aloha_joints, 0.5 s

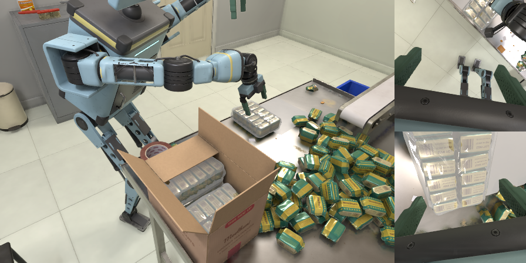R joints 118 -12 -100 56 83 -66 91, 594 147 113, 30 17 -94, 31 91 26, 110. L joints 153 49 -83 100 -66 113 -124, 443 267 445, 15 0 -99, 0 -100 0, 110. Torso joints 399. Camera 776 -860 751, -33 71 -62, 91 42 0
[2.677, 0.858, -1.453, 1.738, -1.150, 1.973, -2.157, 1.00, 2.062, -0.203, -1.748, 0.974, 1.453, -1.158, 1.591, 1.00, 0.399]

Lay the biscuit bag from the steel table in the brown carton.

[2.676, 0.859, -1.454, 1.737, -1.151, 1.973, -2.159, 1.00, 1.940, -0.272, -1.778, 0.829, 1.387, -1.077, 1.530, 1.00, 0.399]
